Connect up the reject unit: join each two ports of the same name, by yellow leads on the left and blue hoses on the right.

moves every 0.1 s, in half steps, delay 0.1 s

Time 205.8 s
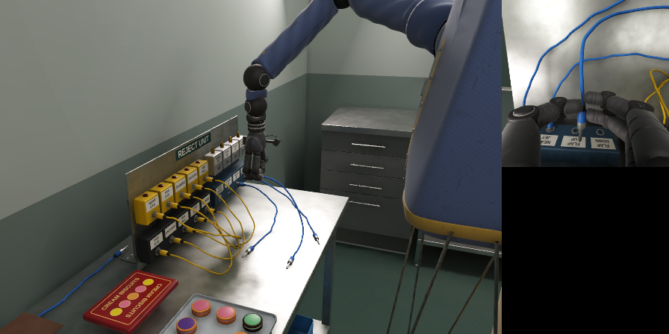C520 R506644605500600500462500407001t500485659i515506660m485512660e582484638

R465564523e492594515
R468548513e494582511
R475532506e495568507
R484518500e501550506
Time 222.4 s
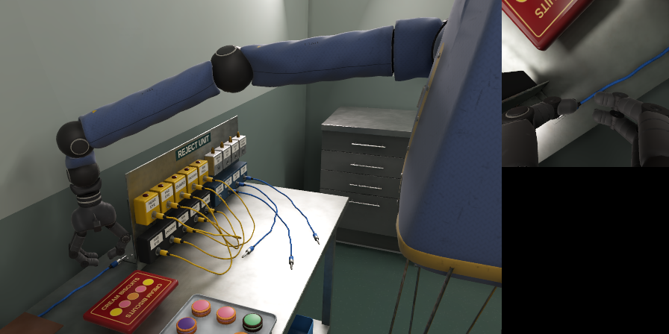C520 R398660504504600503406505466024t500476658i515523660m485522660e492536531

R506502515501566504500e504504512
R504500516501564504500e505512509
R505502518500562502500e505524505
R506504513502558502500
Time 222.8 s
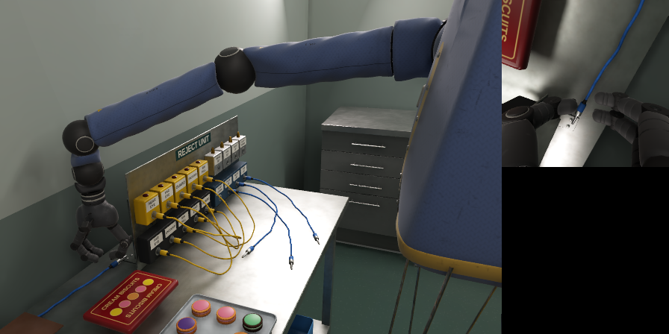C520 R398661508502600502401502514024t500476658i515523660m485522660e494538536

R503502510502546502500
R503498506502530502500
R502498502502518502500
R502498500
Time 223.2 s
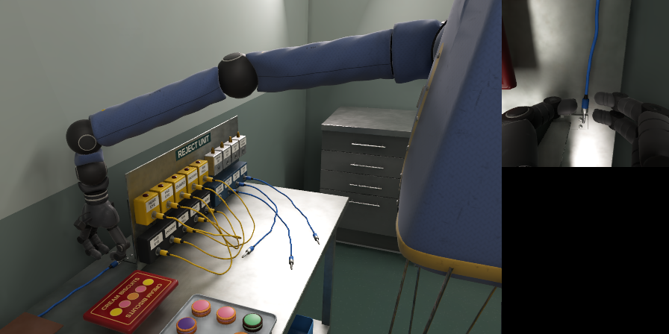C520 R399662511502600502411501546024t500476658i515523660m485522660e496541539

R502498500500502500500
hold
hold
hold
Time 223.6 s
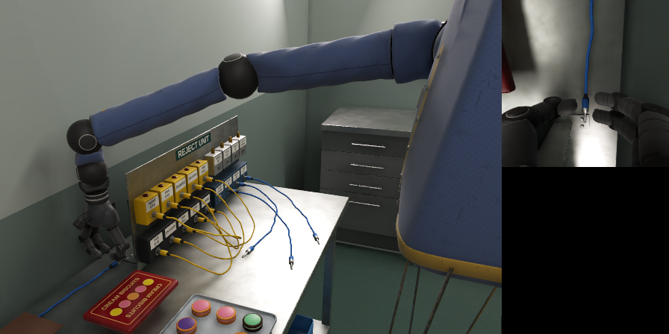C520 R399662511501600502413500550024t500476658i515523660m485522660e496542539

R501516496500498500500
R499532496500496500500
R501538496502494500500
R502534498
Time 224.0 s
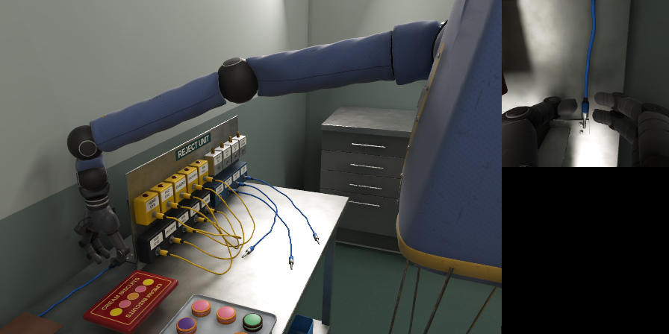C520 R398667511502600502412500548024t500476658i515523660m485522660e496544537

R503530495
R502522498
R502510498
R504504497
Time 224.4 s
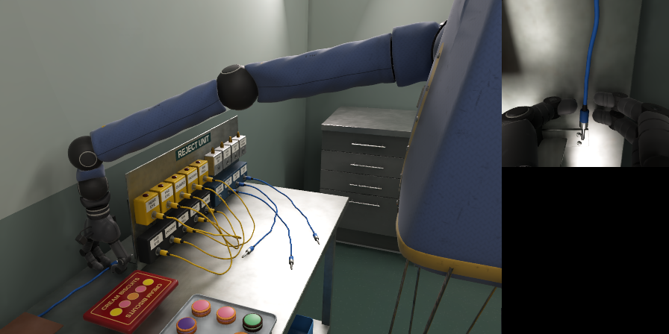C520 R398673511502600503412500547023t500476658i515522659m485522660e495548534

hold
hold
Rt500504500i500496501m500495500
hold
Ri500496501
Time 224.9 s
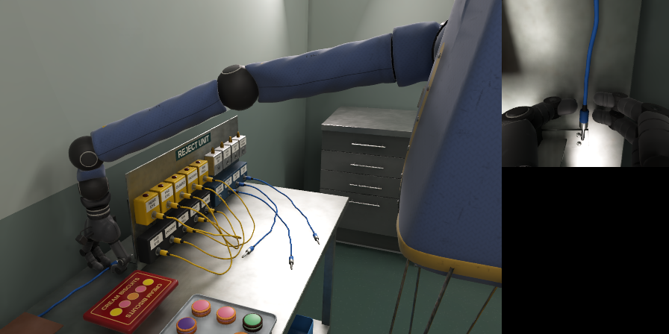C520 R398673511501600503412500547022t500477658i515521659m485521660e496548534

Rt500503500i500496501m500495500
Ri500496501
Rt500503500i500496501m500496500
Rt500503500i500496501m500496500
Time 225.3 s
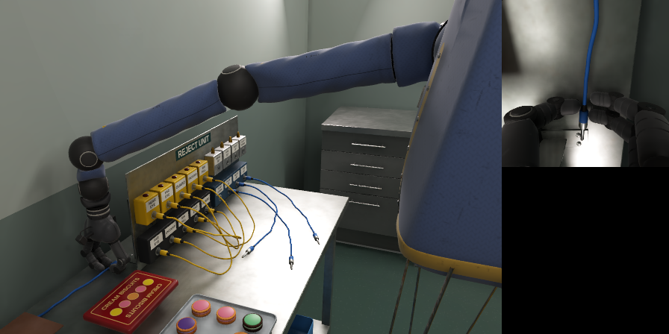C520 R398673511501600503412500547012t500481658i515516659m485515660e496548534

Rt500503501i500496501m500496501
Rt500499501i500496501m500501500
Ri500496501m500501500
Ri500496501
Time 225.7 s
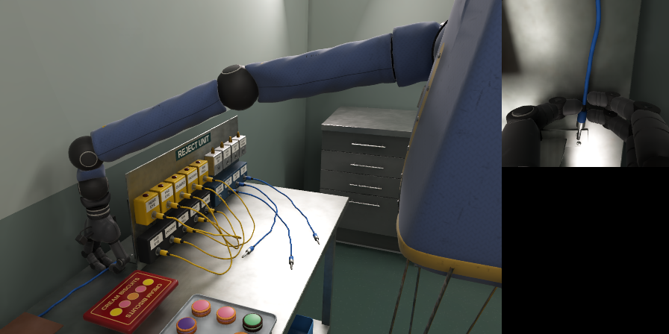C520 R398673511501600503412500547006t500483658i515511659m485513660e495548534

Ri500496501
Ri500496501
Ri500496500
Ri500496500
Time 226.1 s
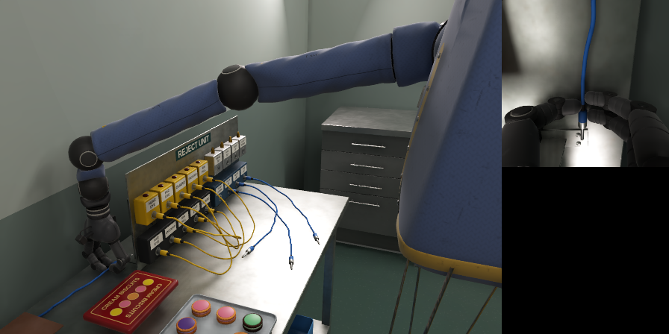C520 R398673511501600503412500547006t500482658i515508659m485514660e496548534

Rt500501500i500501500
Rt500503500i500499500m500498500
Rt500505498i500498499m500497498
Rt500505498i500497499m500496498
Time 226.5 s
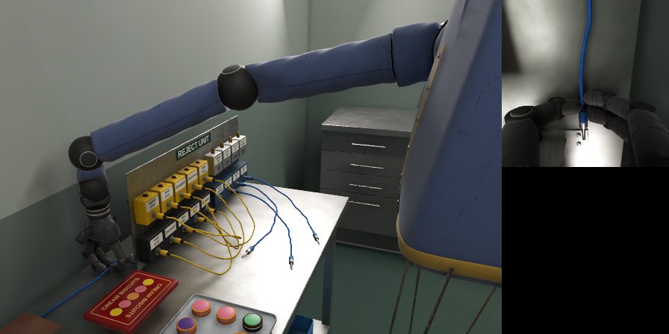C520 R398673511501600503412500547005t500483658i515507659m485514660e496548534

Rt500505498
R504496497
R504486497
R504466497500500500500i500496499m500496499e496480501
